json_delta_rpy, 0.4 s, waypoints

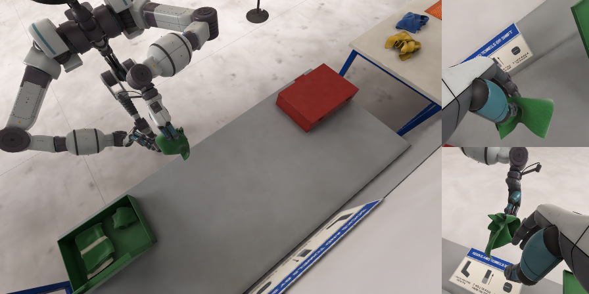R 654 -98 1020, 88 44 -18, 16 8 98, 45, tips 21 25 154, 30 90 155, 6 91 155. L 780 9 1207, 18 0 -98, -98 3 -18, 4, tips 15 -60 149, 31 -82 153, 6 -87 154. Base. Camera 1300 -29 1988, -38 20 -90, 60 80 -7

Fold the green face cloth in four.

{"right": {"position": {"x": -0.2, "y": 0.5, "z": -0.5}, "rotation": {"roll": -0.1, "pitch": -0.1, "yaw": -0.2}, "thumb": {"thumb_x": 0.1, "thumb_y": 0.4, "thumb_z": 0.0}, "index": {"index_x": 0.0, "index_y": -0.3, "index_z": 0.0}, "middle": {"middle_x": 0.0, "middle_y": -0.8, "middle_z": -0.1}}, "left": {"position": {"x": -1.2, "y": 8.4, "z": 0.0}, "rotation": {"roll": 0.2, "pitch": 0.0, "yaw": -12.5}, "grip": 0.00, "thumb": {"thumb_x": 9.9, "thumb_y": -20.4, "thumb_z": -9.8}, "index": {"index_x": -1.1, "index_y": 14.3, "index_z": -4.4}, "middle": {"middle_x": 0.4, "middle_y": 9.1, "middle_z": -3.1}}, "base": {"forward": 0.5, "left": -0.1, "turn_left": 0.0}}
